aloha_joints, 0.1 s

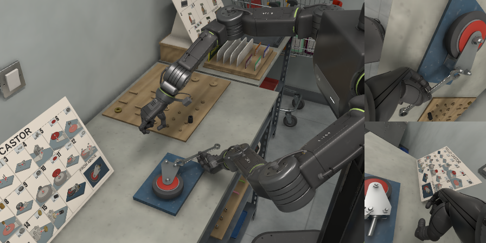R joints 82 30 -101 81 61 -42 40, 626 -82 141, 0 0 -100, 90 43 0, 15, tips 14 20 91, 14 59 91, 5 36 62, -9 34 56, -18 33 50. L joints 67 29 -116 103 -3 -29 -100, 471 -42 67, 59 -81 -4, 3 -2 100, 1, tips 12 -34 104, 19 -47 105, 5 -48 105, -8 -36 47, -18 -35 43. Torso joints 840. Base. Camera 580 904 938, -4 -79 -61, -100 5 0
[1.161, 0.509, -2.024, 1.803, -0.057, -0.509, -1.737, 0.01, 0.012, -0.034, 0.104, 0.019, -0.047, 0.105, 0.005, -0.048, 0.105, -0.008, -0.036, 0.047, -0.018, -0.035, 0.043, 1.427, 0.522, -1.769, 1.412, 1.063, -0.736, 0.705, 0.19, 0.014, 0.020, 0.091, 0.014, 0.059, 0.091, 0.005, 0.036, 0.062, -0.009, 0.034, 0.056, -0.018, 0.033, 0.050, 0.840, 0.000, 0.000, 0.000]

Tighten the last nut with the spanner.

[1.158, 0.501, -2.024, 1.783, -0.056, -0.503, -1.737, 0.01, 0.013, -0.041, 0.102, 0.019, -0.042, 0.103, 0.005, -0.044, 0.103, -0.008, -0.036, 0.047, -0.018, -0.034, 0.044, 1.427, 0.522, -1.769, 1.412, 1.063, -0.736, 0.705, 0.19, 0.013, 0.020, 0.090, 0.014, 0.059, 0.092, 0.005, 0.036, 0.062, -0.009, 0.034, 0.055, -0.018, 0.033, 0.050, 0.840, 0.000, 0.000, 0.001]
